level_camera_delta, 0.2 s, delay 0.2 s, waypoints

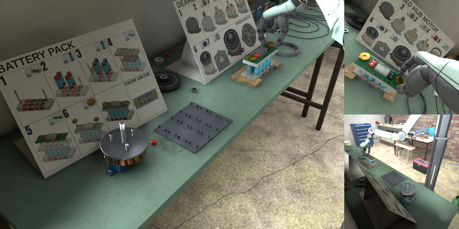R 360 541 1175, 1 100 0, -77 0 64, 16, tips 14 33 149, 27 81 150, 8 54 84, -14 50 75. Base. Camera 642, -1 60 80, 100 1 0

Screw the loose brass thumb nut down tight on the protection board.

R500499500500500500484t491513499i509487499m500500499r500500500 B500500500
